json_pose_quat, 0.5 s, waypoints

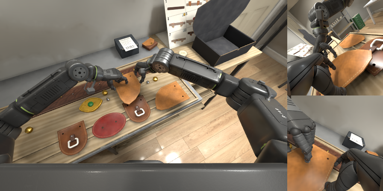R 535 27 61, -14 27 -95, 89 45 -1, 30, tips 13 10 104, 12 68 105, 5 37 63, -8 34 56, -17 32 50. L 480 110 68, 7 -21 -97, -41 89 -22, 33, tips 12 -8 105, 13 -71 105, 5 -37 62, -8 -34 55, -18 -33 50. Base. Head 0 58. Camera 123 1 552, 53 0 -85, 0 -100 0
{"right": {"position": [0.535, 0.027, 0.061], "rotation": [0.132, -0.519, -0.841, -0.078], "gripper": 0.030, "thumb": [0.013, 0.010, 0.104], "index": [0.012, 0.068, 0.105], "middle": [0.005, 0.037, 0.063], "ring": [-0.008, 0.034, 0.056], "little": [-0.017, 0.032, 0.050]}, "left": {"position": [0.480, 0.110, 0.068], "rotation": [0.013, -0.211, 0.971, -0.113], "gripper": 0.033, "thumb": [0.012, -0.008, 0.105], "index": [0.013, -0.071, 0.105], "middle": [0.005, -0.037, 0.062], "ring": [-0.008, -0.034, 0.055], "little": [-0.018, -0.033, 0.050]}, "base": [0.000, 0.000, 0.000], "head": [-0.002, 1.011]}

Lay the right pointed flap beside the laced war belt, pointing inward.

{"right": {"position": [0.533, 0.031, 0.061], "rotation": [0.134, -0.519, -0.840, -0.079], "gripper": 0.028, "thumb": [0.024, 0.012, 0.105], "index": [0.014, 0.068, 0.106], "middle": [0.005, 0.037, 0.062], "ring": [-0.009, 0.034, 0.055]}, "left": {"position": [0.481, 0.107, 0.068], "rotation": [0.013, -0.211, 0.971, -0.116], "gripper": 0.018, "thumb": [0.013, -0.027, 0.102], "little": [-0.018, -0.033, 0.049]}}
